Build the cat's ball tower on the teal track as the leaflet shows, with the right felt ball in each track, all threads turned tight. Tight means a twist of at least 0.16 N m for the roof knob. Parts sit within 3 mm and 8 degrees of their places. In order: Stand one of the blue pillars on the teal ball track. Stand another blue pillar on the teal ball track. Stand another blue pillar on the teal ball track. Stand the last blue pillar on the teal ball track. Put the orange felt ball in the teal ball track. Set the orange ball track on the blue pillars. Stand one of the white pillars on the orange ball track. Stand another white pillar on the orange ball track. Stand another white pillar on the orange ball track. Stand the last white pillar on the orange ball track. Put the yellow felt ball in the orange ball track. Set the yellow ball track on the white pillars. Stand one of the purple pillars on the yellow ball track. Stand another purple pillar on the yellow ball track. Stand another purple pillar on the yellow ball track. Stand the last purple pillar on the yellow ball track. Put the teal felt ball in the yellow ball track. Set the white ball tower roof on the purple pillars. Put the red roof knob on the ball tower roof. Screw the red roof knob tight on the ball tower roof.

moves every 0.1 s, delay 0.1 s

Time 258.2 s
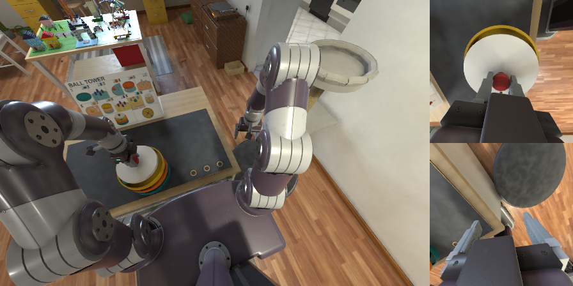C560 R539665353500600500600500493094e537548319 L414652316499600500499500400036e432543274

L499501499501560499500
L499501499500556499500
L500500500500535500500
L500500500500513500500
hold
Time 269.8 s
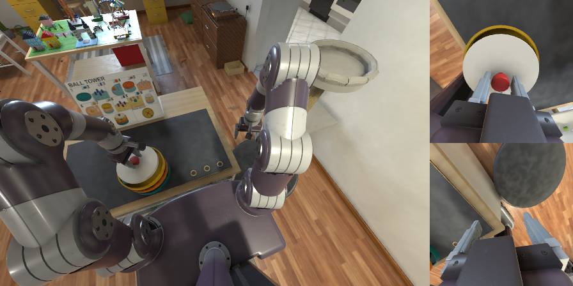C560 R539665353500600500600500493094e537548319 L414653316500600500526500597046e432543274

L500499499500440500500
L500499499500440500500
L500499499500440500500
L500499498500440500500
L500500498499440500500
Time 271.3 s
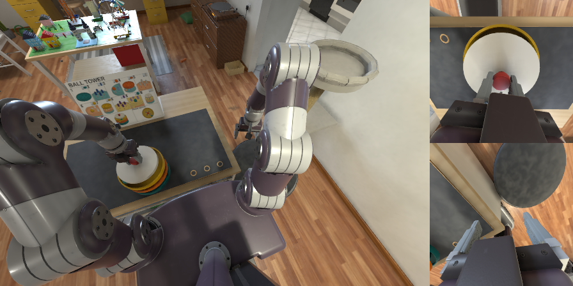C560 R539665353500600500600500493094e537548319 L414653316500600500401499485036e432543275

L500499498500525500500
L500500498500547499500
L500500499500558499500
L500500499501560500500
L499500499501560500500
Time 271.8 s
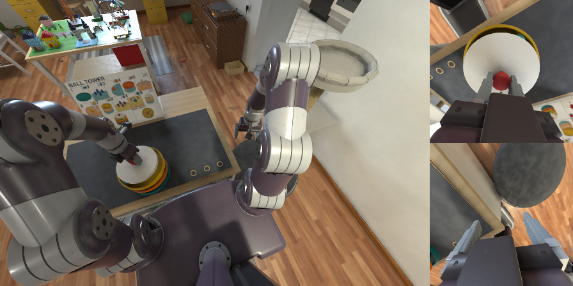C560 R539665353500600500600500493094e537548319 L414653316500600500409500541036e432543275

L499500499500560500500
L499500499500560500500
L499500499500560500500
L499500499500560500500
L499500499500561500500
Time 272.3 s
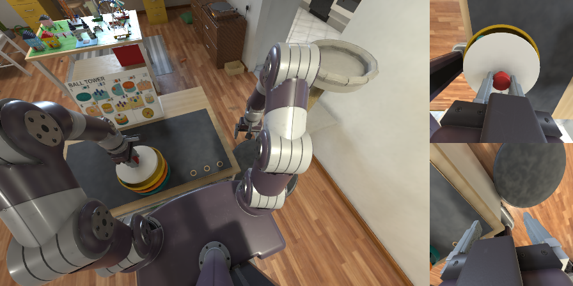C560 R539665353500600500600500493094e537548319 L414653316500600500495500600036e432543275

L499500499501561500500
L499500500501560500500
L500500500500560500500
L500500500500560500500
L500500499501560500500
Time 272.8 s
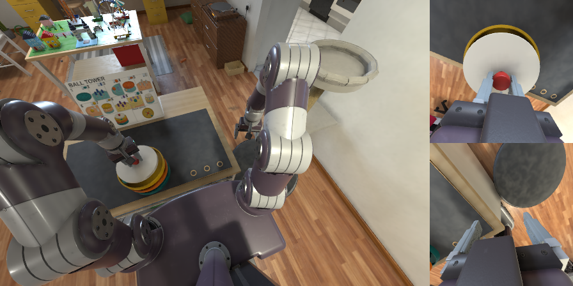C560 R539665353500600500600500493094e537548319 L414653316500600500587500549036e432543275

L500500499501560500500
L500500500500560500500
L500500500500560500500
L500500499500560500500
L500500499501560500500
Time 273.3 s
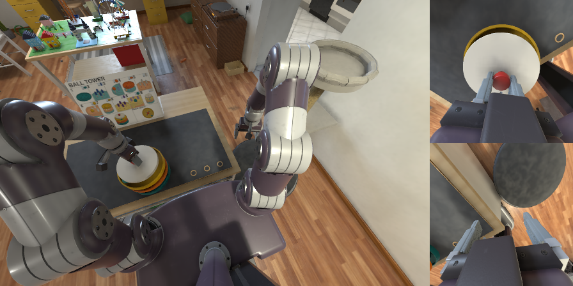C560 R539665353500600500600500493094e537548319 L414653316500600500583500444036e432543275

L500500499501561499500
L500500499500561500500
L500500499500560500500
L500500499500560500500
L500500499501560500500
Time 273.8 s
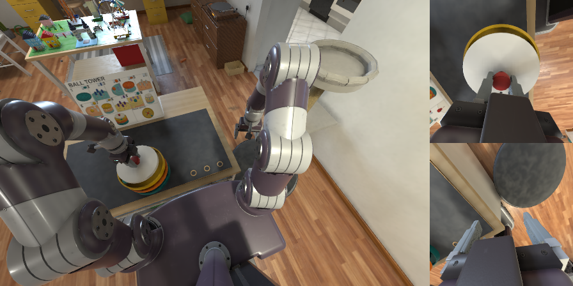C560 R539665353500600500600500493094e537548319 L414653316500600500486500401036e432543275

L500500499501556500500
L500500499500536500500
L500500499500513500500
hold
hold
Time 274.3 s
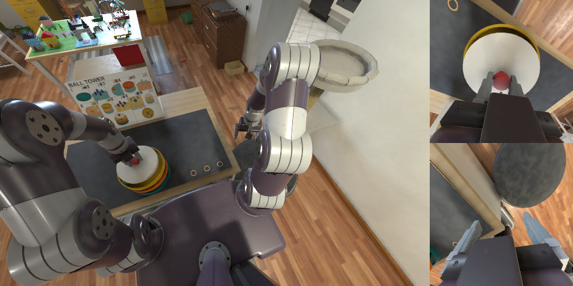C560 R539665353500600500600500493094e537548319 L414653316500600500422500438036e432543275

L500499498500500500510
hold
hold
hold
L500500500500496500500
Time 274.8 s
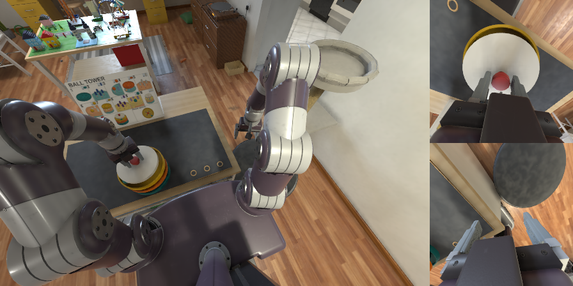C560 R539665353500600500600500493094e537548319 L414653316500600500422500438046e432543275

L500500500500475500500
L500499499500453500500
L500499498500443500500
L500499498500440500500
L500499499500440500500
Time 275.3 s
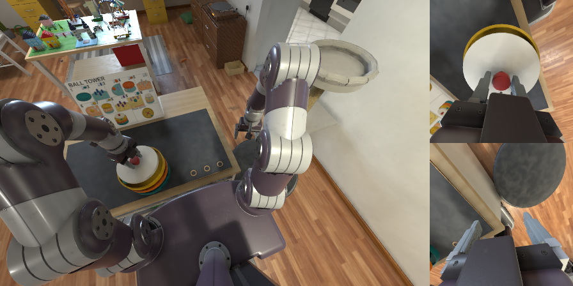C560 R539665353500600500600500493094e537548319 L414653316500600500478500402046e432543275

L500499500500440500500
L500499500500440500500
L500500499499440500500
L500500498499440500500
L500499499500440501500
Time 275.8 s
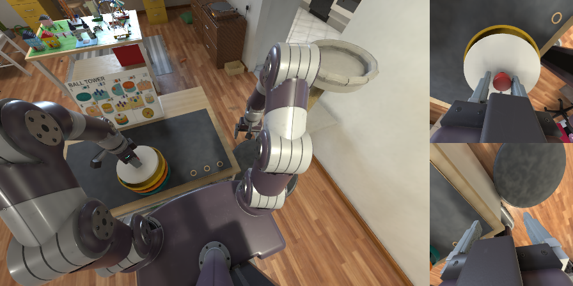C560 R539665353500600500600500493094e537548319 L414653316500600500577500437046e432543275

L500499499500440501500
L501499499500440500500
L500499499500440500500
L500499499500441500500
L500500499500440500500
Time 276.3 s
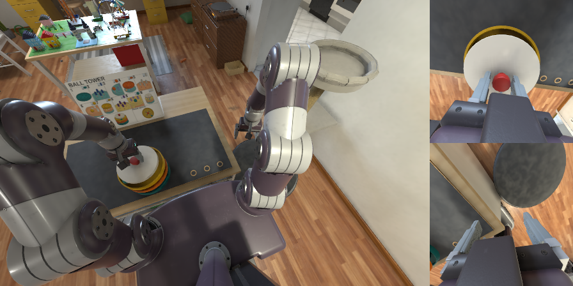C560 R539665353500600500600500493094e537548319 L414653316499600500591501541046e432543275

L500500498500440500500
L500499499500440500500
L500499499500439500500
L500499499500439500500
L500499499500440500500
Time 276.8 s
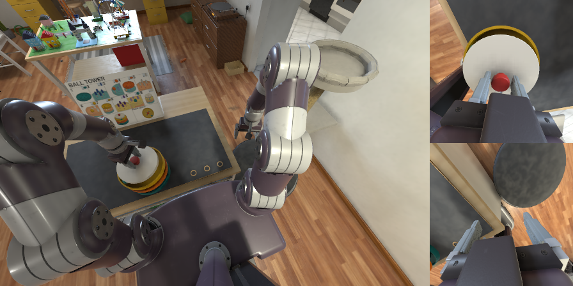C560 R539665353500600500600500493094e537548319 L414653316500600500515500599046e432543275

L500499499500441500500
L501500499500440500500
L501500498500440501500
L500499499500440501500
L500499499500440500500
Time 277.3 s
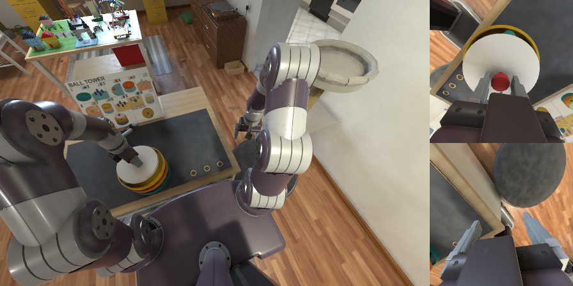C560 R539665353500600500600500493094e537548319 L414653316500600500413500548046e432543275

L500499499500444500500
L500499499500465500500
L500499499500487501500
hold
L500499499500500500500
